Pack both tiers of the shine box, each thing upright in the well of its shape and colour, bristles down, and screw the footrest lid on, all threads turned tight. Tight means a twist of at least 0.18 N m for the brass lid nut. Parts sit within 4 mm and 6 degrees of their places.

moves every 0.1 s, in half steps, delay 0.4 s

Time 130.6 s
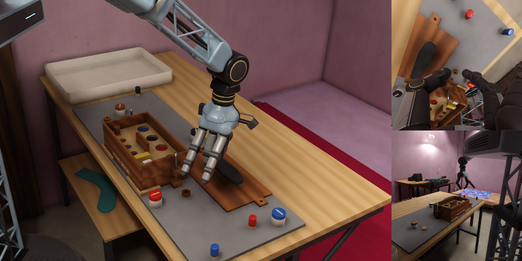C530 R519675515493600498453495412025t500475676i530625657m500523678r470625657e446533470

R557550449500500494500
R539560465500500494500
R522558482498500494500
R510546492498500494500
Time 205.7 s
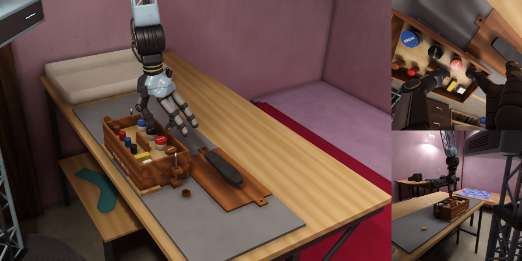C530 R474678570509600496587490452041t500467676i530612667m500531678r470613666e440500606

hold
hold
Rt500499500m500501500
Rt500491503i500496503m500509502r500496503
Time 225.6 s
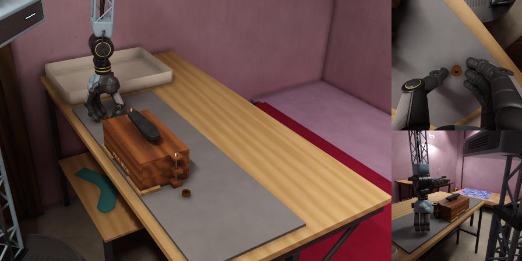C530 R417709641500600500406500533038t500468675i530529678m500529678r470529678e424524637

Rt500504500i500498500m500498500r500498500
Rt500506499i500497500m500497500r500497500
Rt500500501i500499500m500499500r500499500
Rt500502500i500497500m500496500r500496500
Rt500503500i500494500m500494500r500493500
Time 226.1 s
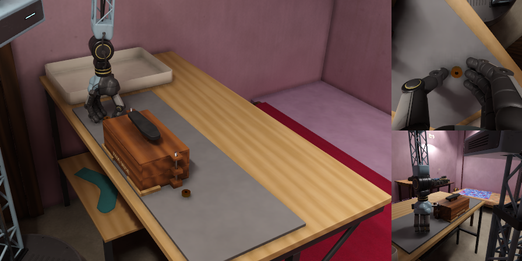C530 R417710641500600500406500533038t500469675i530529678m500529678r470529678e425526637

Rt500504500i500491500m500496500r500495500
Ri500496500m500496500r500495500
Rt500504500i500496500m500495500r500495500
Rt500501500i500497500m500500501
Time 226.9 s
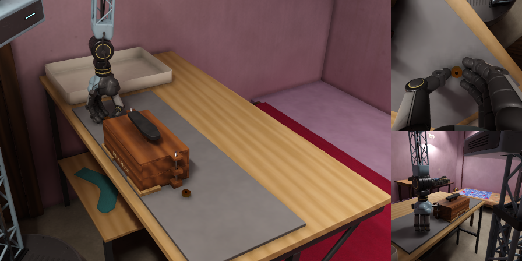C530 R417710641500600500406500533025t500475676i530521678m500522678r470520678e425526637

R500472500500496500500i500498500m500495499r500498500
R502444498498488500500m500493499
R504418496498474502500
R506402492498462504500i500499500m500492498r500499500
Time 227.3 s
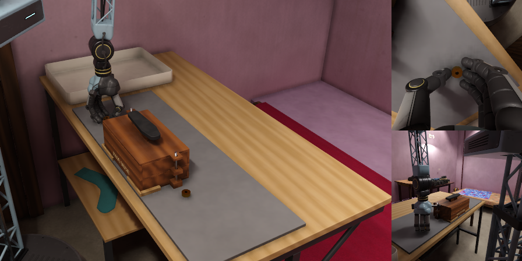C530 R417710641500600500406500533023t500477675i530518677m500523678r470519677e425526637

R516396484500456504500t500505499r500499500
R524398476498454504500i500499500
R535414463498456504500i500499500r500499500
R545436451498460504500i500499500m500491498
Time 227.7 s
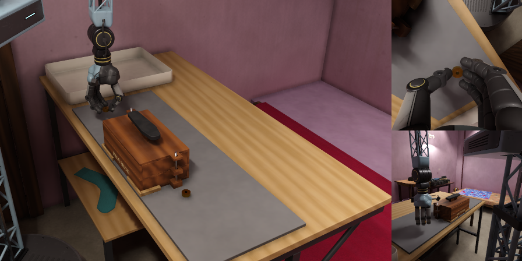C530 R418697641499600500402499520023t500478675i530516677m500523679r470517677e420515636

R559464437498460504500e549466429
R567484431500460504500e569486421
R569496427500458504500e577498415
R561500435500464504500e567504423
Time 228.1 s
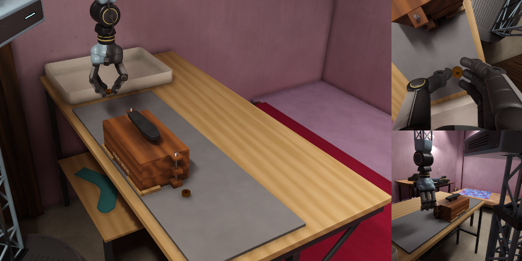C530 R424676635497600499401497486022t500478675i530515677m500523679r470516677e417494627

R541504455500476502500e545506447
R522506476500486500500e525506470
R510504490500494500500e512506488
R502502496
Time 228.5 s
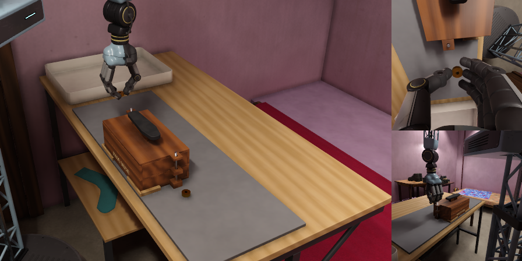C530 R437673620495600497410494457022t500478675i530515677m500523679r470516677e429489610

R500508498
R498514500
R500510500
hold
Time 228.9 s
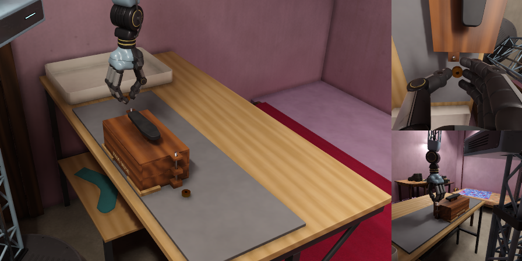C530 R442674615494600497414493449022t500478675i530515677m500523679r470516677e436491602

R500498500
hold
Ri500499500m500490497r500499500
hold
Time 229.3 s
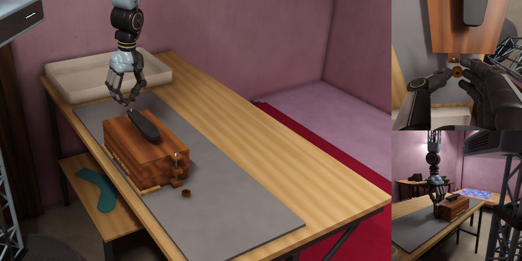C530 R442676615494600497414493449022t500478675i530515677m500523679r470516677e437493603

hold
R508502492
R518504484500500498500
R522506482502500498500
R518508484
R512506488
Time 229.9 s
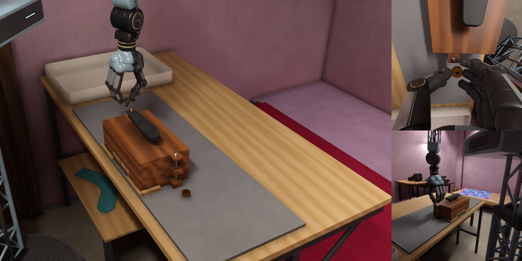C530 R442676615494600497414493449022t500478675i530514677m500523679r470515677e437493603

R506504494
R500504498500500498500
R500504500
R498504502
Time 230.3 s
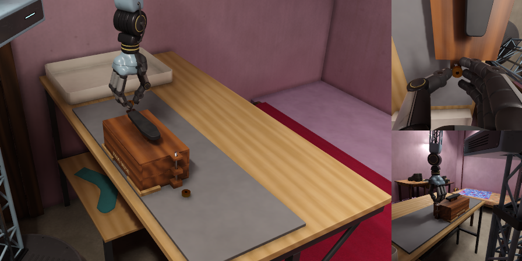C530 R446678612495600497414495449022t500478675i530514677m500523679r470515677e440494600

R498504502
R498504500
R498502498
R500500498
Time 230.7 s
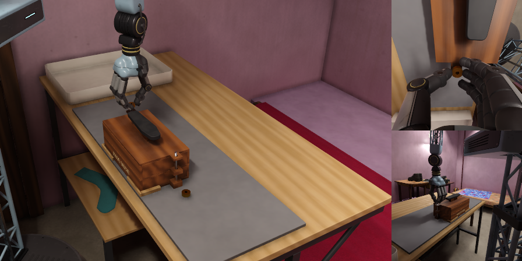C530 R446679611496600498414495449022t500478675i530514677m500523679r470515677e440495601

R502500498
R502500500
R500500502
hold
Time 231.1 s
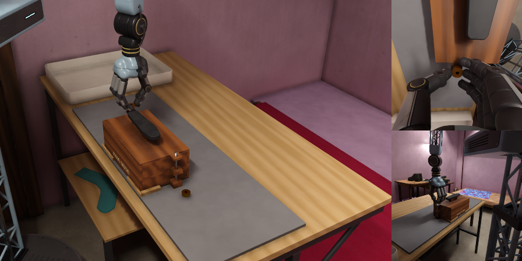C530 R446680611496600497414495449022t500478675i530514677m500523679r470515677e440496602

R498500502
R498502500
R500504498
R500506498
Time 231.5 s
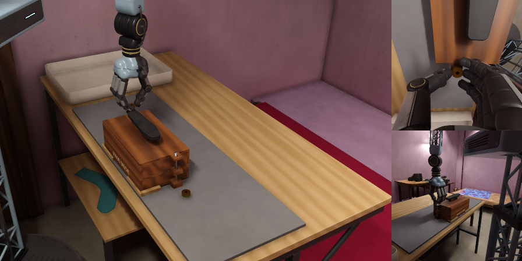C530 R446680611496600497414495449022t500478675i530514677m500523679r470515677e440496602

R500506500
R500504500
R500502500
hold
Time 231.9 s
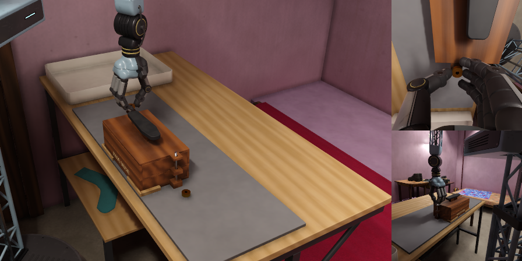C530 R446680611496600497414495449022t500478675i530514677m500523679r470515677e440496602

hold
Rt500505499m500489496r500499500
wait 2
R502502500500548500500t500509497i500498499m500488495r500498499
R502502498500596500500
R502500496500614500500i500497499m500487496
R500500496500614500500
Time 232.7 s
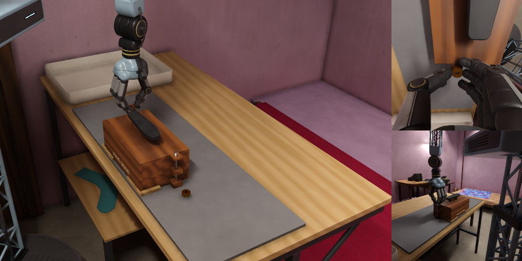C530 R446681611496600497414495449022t500478675i530514677m500523679r470515677e441497603

R498500496500614500500m500486496r500499500
R498500496500614500500t500509497
R498500496500614500500
R496500498500614500500m500487496
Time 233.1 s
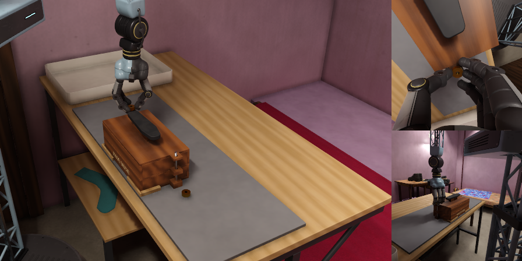C530 R447681611495600500400495493021t500479675i530513676m500523678r470513676e442497600

R496500498500614500500
R496500498500612500500t500508498
R494500500500612500500i500501500
R494500500500614500500m500488496
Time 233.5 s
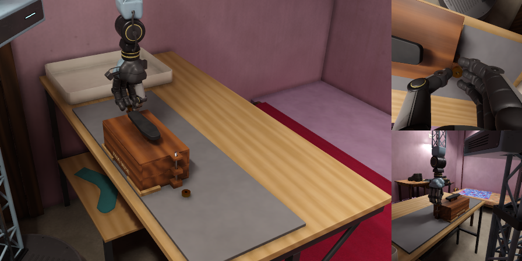C530 R447681610497600504432495573021t500478675i530511676m500522678r470512676e443497598

R496500502500614500500t500507498r500501500e516506474
R496500502500612500500i500501501m500489497
R496500502500614500500t500506498m500489496
R496500504500614500500
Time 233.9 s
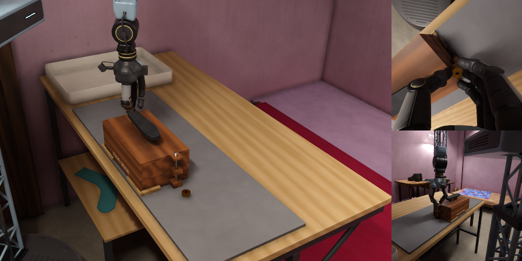C530 R446681610501600505523495597021t500478676i530511676m500522678r470512676e445497595

R498500504502614500500t500505498m500490496e533518445
R498500502502612500500m500490497e537522437
R500500502500608500500m500489497r500501501
R500500502500604500500m500488496r500501500
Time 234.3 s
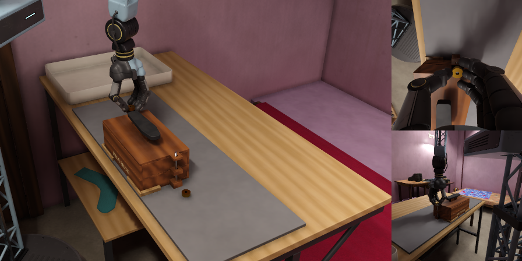C530 R446681610504600502584495554021t500478676i530512676m500523679r470513676e448498590

R500500502500602500500
R500500502502600500500m500487496
R500500502502598500500
R500500502500596500500t500506498r500499500
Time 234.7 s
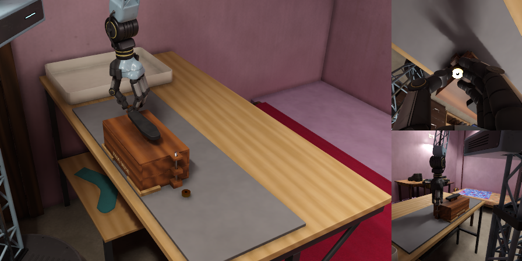C530 R446681610505600498592495461022t500479676i530513677m500523678r470513676e454502579

R500500502500594502500t500507498m500487496
R500500502502592502500i500499500
R500500502500592500500
R500500502500590500500
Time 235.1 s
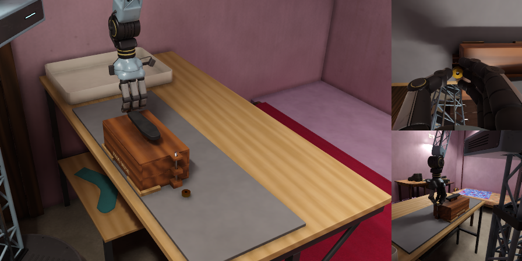C530 R446681610502600495538495408021t500478676i530513677m500523678r470514676e458505572

R500500500500588500500t500506498m500488496
R500500500500580500500t500505499i500501500m500489497
R500500500500550500500r500501501
R500500502
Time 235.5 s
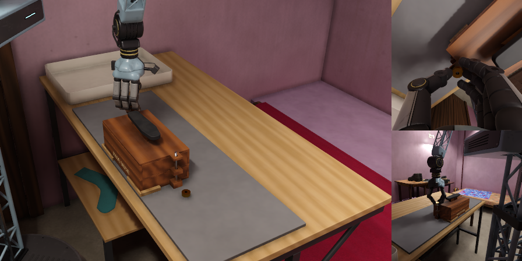C530 R446681610498600495468495406021t500479676i530512677m500523678r470513676e460507567

Rr500501500
Rt500505498i500501500m500491497
Rt500503499m500493498
Rt500501499m500498499
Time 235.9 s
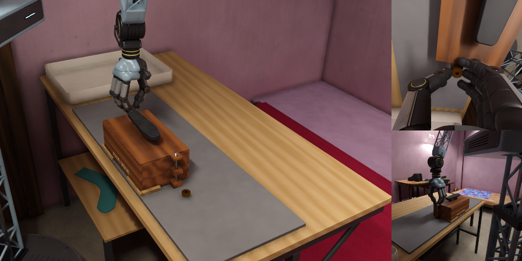C530 R446681610496600496422495437021t500478676i530512677m500522679r470513676e461508565

Rt500499500m500501500r500500501
Rr500501501
Rt500499500i500501500m500501500r500502500
Rt500499500i500502500r500502500
Rt500496500i500504500m500503500r500504500
Rt500494500i500510501m500506500r500509501
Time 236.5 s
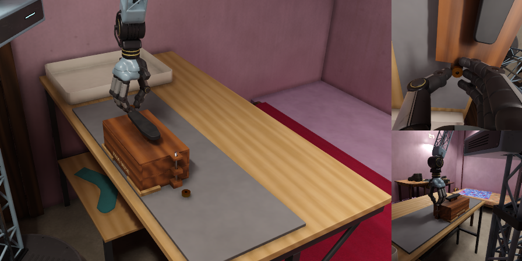C530 R446681610496600496422495438023t500477676i530513677m500524679r470514677e461508565

Rt500493500i500512501m500507499r500512501
Ri500510501m500504500
Ri500506500m500500499
Rt500499500i500503500m500498500
R500500498500494500500r500501500
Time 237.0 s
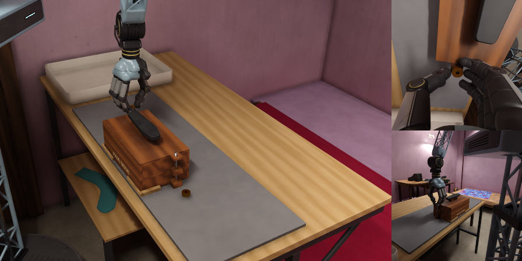C530 R446681611496600497422495437030t500474676i530517677m500527679r470518677e461508565

R498500498500462500500
R496498496500430500500
R496496496500414500500
R498496498502410500500
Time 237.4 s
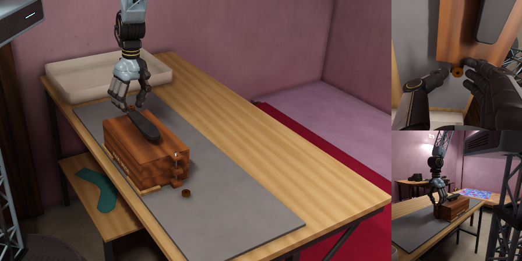C530 R446681610496600497422495437038t500469676i530527678m500530678r470528678e461508565

R500498500502408500500
R502498500500406498500
R500498500500406498500
R498500500500406500500
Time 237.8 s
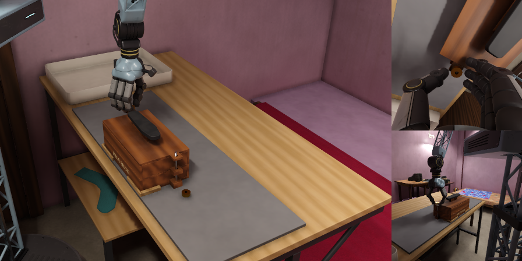C530 R446681610498600495457495410037t500469676i530528678m500529678r470528678e461507566

R500500500500402500500
R500498500500400500500
R500498500500398500500
R500500500500398500500
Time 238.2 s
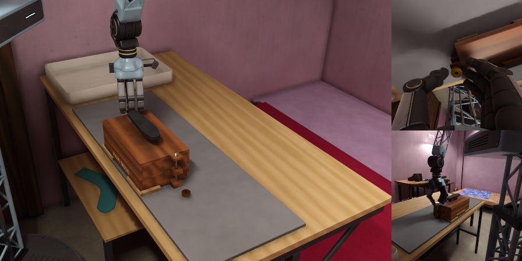C530 R446681610501600495518495402037t500469676i530528678m500529678r470528678e459506569

R500500500500394500500
R500500500500392500500
R500500498500390500500
R500498498502388500500
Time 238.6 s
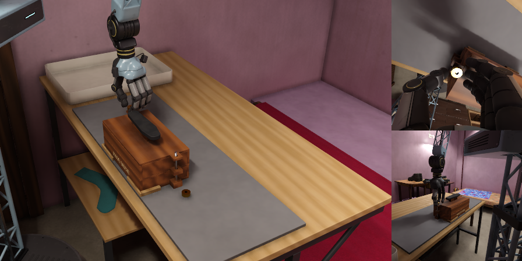C530 R446681610504600497581495441037t500469676i530528678m500529678r470528678e456503575

R500498498502386500500
R500500498500386500500
R498500500500388500500
R498500502500388500500
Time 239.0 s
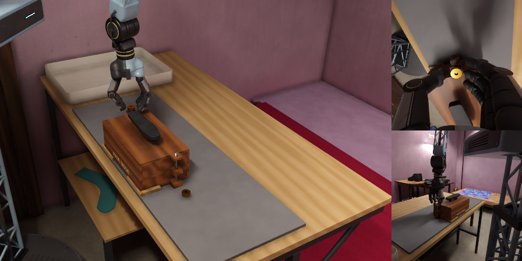C530 R446681610505600501595495530037t500469676i530528678m500529678r470528678e450499586

R500500498500386500500
R502500498500386498500
R502500500500388498500
R500500502500388500500
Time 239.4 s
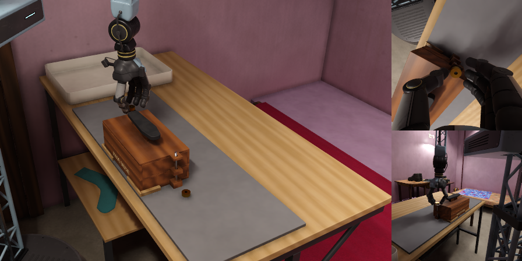C530 R446681611502600505538495592037t500469676i530528678m500529678r470528678e446497593

R500500500500386500500
R500500498498386498500
R500500500498388498500
R500500502500388498500
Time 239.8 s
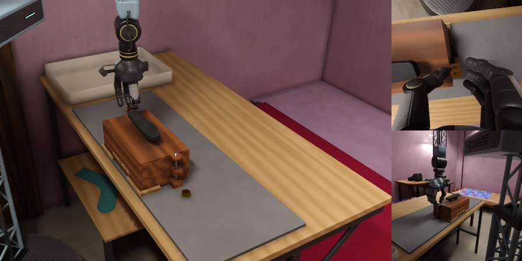C530 R446681610498600505453495588037t500469676i530528678m500529678r470528678e444497597

R502502500500386498500
R502504500500392498500
R500506502500430498500
R500508502
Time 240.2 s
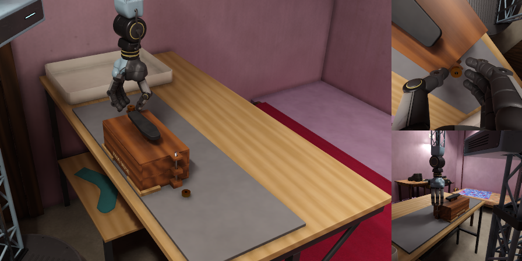C530 R446681611496600501402496520037t500469676i530528678m500529678r470528678e442497601

R500510500500498500500
R500508498
R500504500i500501501
hold
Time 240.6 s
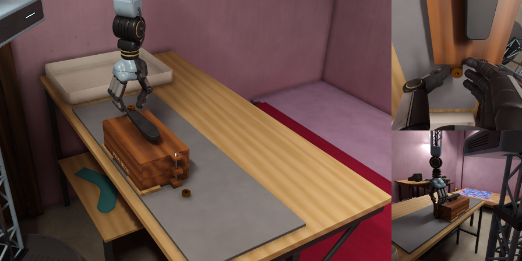C530 R446682611498600499413497451037t500469676i530528678m500529678r470528678e440498604

hold
hold
hold
R500496500i500502502
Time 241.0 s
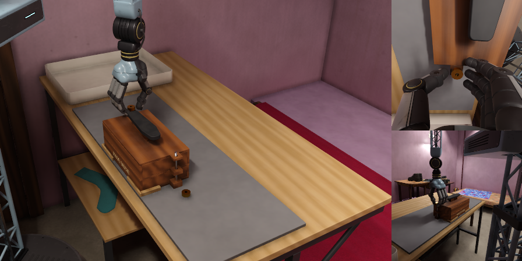C530 R446683611498600498415497447037t500469676i530528677m500529678r470528678e440499605

R500488500
Ri500501501
Ri500499500
Ri500499499
hold
R500498498t500503500i500496499m500498500r500498500
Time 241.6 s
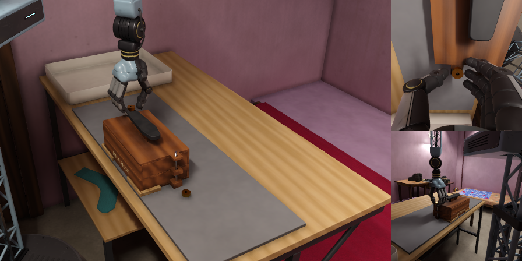C530 R446682611498600498415497447037t500469676i530530679m500529678r470528678e440498604

Rt500506500i500493500m500494500r500494500
Rt500509500i500490500m500491500r500491500
Rt500506500i500495500m500494500r500495500
Rt500506500i500494500m500498500r500494500
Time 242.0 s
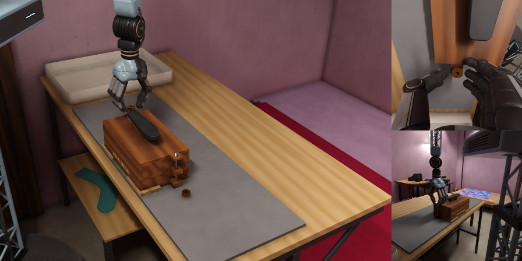C530 R446682611498600498415497447037t500469676i530529679m500529678r470528678e440497604

Rt500503499i500499500m500497499r500499500
Rt500507497i500497499m500495498r500497499
Rt500512495i500495498m500491497r500496498
R500500500500508500500t500512495r500495498
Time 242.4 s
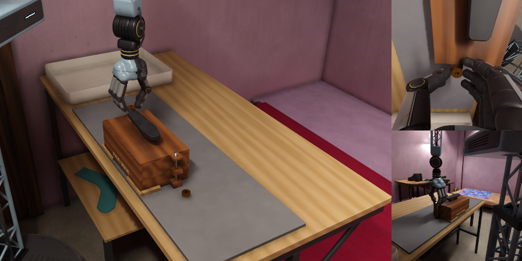C530 R446681611498600498415497448026t500475676i530521678m500524679r470522678e440497604

R500500500500550500500t500513495i500495498m500489497r500495498
R498500498500592500500t500512496
R498500498500610500500
R498500498500614500500
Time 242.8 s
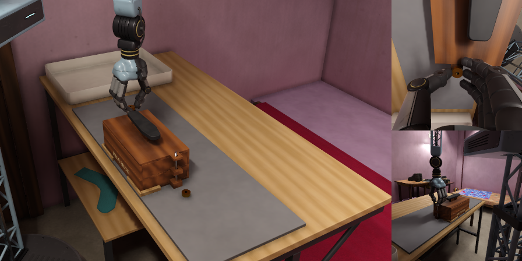C530 R446681611498600498415497448022t500478676i530517677m500523678r470518677e440497604

R496500498500616498500
R496500500500616498500
R496500500500614500500
R496500500500614500500
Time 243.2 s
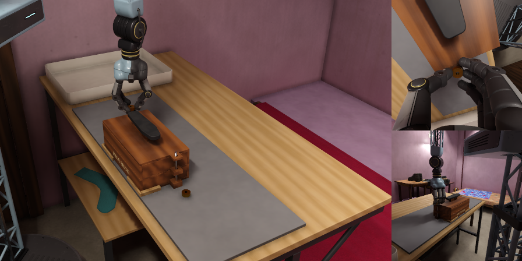C530 R447682611497600500400497503021t500479675i530513676m500524678r470514676e441497602

R496500502500614500500
R496500502500614500500
R496500504500614500500
R498500504500614500500
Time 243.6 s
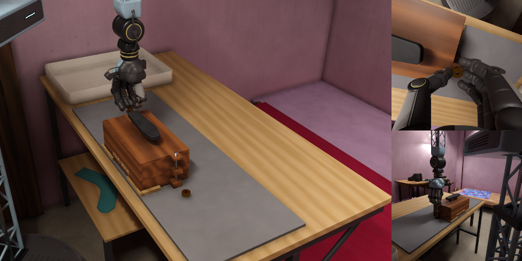C530 R447682610499600502430498572021t500479676i530513676m500523678r470514676e442497601

R498500504500616500500e510502484
R498500504500616500500
R500500504500624500500
R500500504500618500500
